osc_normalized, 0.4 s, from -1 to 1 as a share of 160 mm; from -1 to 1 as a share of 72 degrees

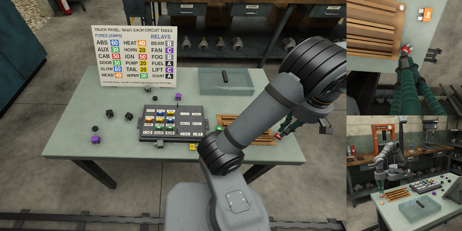R 377 -281 53, 0 -1 -100, 80 -60 1, 13. Base. Head 2 54. Camera 13 171 647, 59 2 -81, 3 -100 0

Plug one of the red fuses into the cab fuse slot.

[0.012, -0.012, -0.138, -0.001, 0.000, -0.037, 0.80, 0.000, 0.000, 0.000, 0.000, 0.000]
